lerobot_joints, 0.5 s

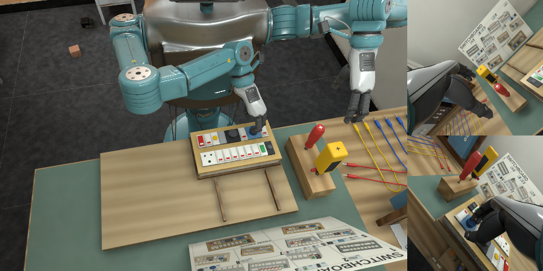R joints 116 -6 -90 117 65 -92 105, 356 119 105, 2 1 -100, 94 34 2, 30, tips 15 24 124, 21 69 125, 4 69 124. L joints 151 73 -95 123 96 -93 50, 430 309 280, 0 0 -100, -100 0 0, 90, tips 15 6 125, 21 -99 125, 4 -99 125. Torso joints 208. Camera 842 -78 854, -51 5 -86, 9 100 0
{"right_j1.pos": 116.5, "right_j2.pos": -6.1, "right_j3.pos": -89.6, "right_j4.pos": 117.3, "right_j5.pos": 64.7, "right_j6.pos": -92.0, "right_j7.pos": 104.6, "right_grip.pos": 31, "right_thumb_x.pos": 15.3, "right_thumb_y.pos": 23.9, "right_thumb_z.pos": 124.1, "right_index_x.pos": 20.9, "right_index_y.pos": 68.6, "right_index_z.pos": 124.7, "right_middle_x.pos": 4.3, "right_middle_y.pos": 68.9, "right_middle_z.pos": 124.3, "left_j1.pos": 150.9, "left_j2.pos": 72.7, "left_j3.pos": -95.1, "left_j4.pos": 123.0, "left_j5.pos": 95.8, "left_j6.pos": -93.0, "left_j7.pos": 50.5, "left_grip.pos": 94, "left_thumb_x.pos": 15.1, "left_thumb_y.pos": 5.7, "left_thumb_z.pos": 124.5, "left_index_x.pos": 21.0, "left_index_y.pos": -99.4, "left_index_z.pos": 125.3, "left_middle_x.pos": 3.9, "left_middle_y.pos": -99.1, "left_middle_z.pos": 125.2, "t1.pos": 207.9}

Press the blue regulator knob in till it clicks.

{"right_j1.pos": 123.7, "right_j2.pos": 4.2, "right_j3.pos": -85.1, "right_j4.pos": 123.5, "right_j5.pos": 74.6, "right_j6.pos": -91.7, "right_j7.pos": 102.8, "right_grip.pos": 69, "right_thumb_x.pos": 15.2, "right_thumb_y.pos": 3.4, "right_thumb_z.pos": 124.1, "right_index_x.pos": 20.8, "right_index_y.pos": 89.9, "right_index_z.pos": 124.8, "right_middle_x.pos": 4.6, "right_middle_y.pos": 90.1, "right_middle_z.pos": 125.2, "left_j1.pos": 150.4, "left_j2.pos": 72.6, "left_j3.pos": -94.5, "left_j4.pos": 122.9, "left_j5.pos": 95.8, "left_j6.pos": -93.2, "left_j7.pos": 50.5, "left_grip.pos": 94, "left_thumb_x.pos": 15.1, "left_thumb_y.pos": 4.9, "left_thumb_z.pos": 124.5, "left_index_x.pos": 21.5, "left_index_y.pos": -99.1, "left_index_z.pos": 125.2, "left_middle_x.pos": 3.9, "left_middle_y.pos": -98.8, "left_middle_z.pos": 125.0, "t1.pos": 207.6}
